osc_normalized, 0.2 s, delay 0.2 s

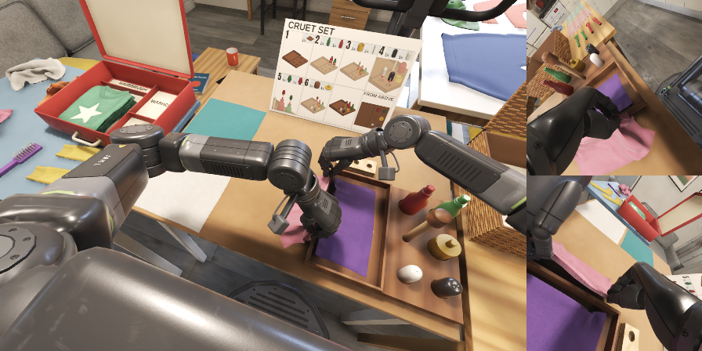R 479 -18 73, 0 6 -100, 2 100 6, 0, tips 15 41 126, 20 53 126, 4 50 127, -13 47 122, -27 49 109. L 300 -9 73, 0 14 -99, 3 99 14, 0, tips 16 -45 122, 21 -58 126, 4 -54 124, -13 -51 122, -28 -53 110. Base. Head 20 54. Camera 81 25 607, 51 20 -84, 34 -94 -2

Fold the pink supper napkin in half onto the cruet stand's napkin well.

[-0.004, -0.075, 0.009, -0.006, -0.001, 0.000, 1.00, 0.000, 0.000, 0.000, 0.000, 0.000, 0.000, 0.000, 0.000, 0.000, 0.000, 0.000, 0.000, 0.000, 0.000, 0.000, -0.001, -0.079, 0.011, 0.000, 0.000, 0.000, 1.00, 0.000, 0.000, 0.000, 0.000, 0.000, 0.000, 0.000, 0.000, 0.000, 0.000, 0.000, 0.000, 0.000, 0.000, 0.000, 0.000, 0.000, 0.000, 0.000, 0.000]
